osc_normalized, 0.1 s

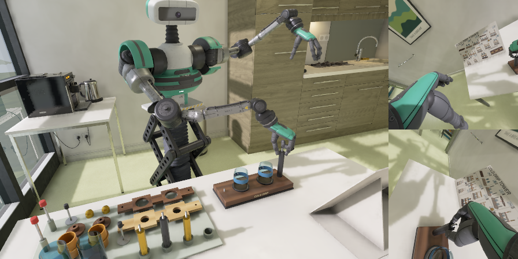R 560 122 885, 1 -1 -100, 77 64 0, 7, tips 18 31 125, 16 62 126, 6 45 69, -10 42 62, -22 40 56. L 411 489 1205, -1 0 -100, -100 1 1, 96, tips 15 12 123, 21 -106 124, 4 -106 125, -13 -107 122, -28 -104 102. Base. Camera 952 -597 1309, -74 55 -38, 62 79 -5

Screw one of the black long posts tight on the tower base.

[0.000, 0.000, 0.000, 0.000, 0.000, 0.000, 0.80, 0.005, -0.019, 0.000, -0.003, 0.019, 0.000, 0.000, 0.000, 0.000, 0.000, 0.000, 0.000, 0.000, 0.000, 0.000, 0.000, 0.000, 0.000, 0.000, 0.000, 0.000, -1.00, 0.000, 0.000, 0.000, 0.000, 0.000, 0.000, 0.000, 0.000, 0.000, 0.000, 0.000, 0.000, 0.000, 0.000, 0.000, 0.000, 0.000, 0.000]
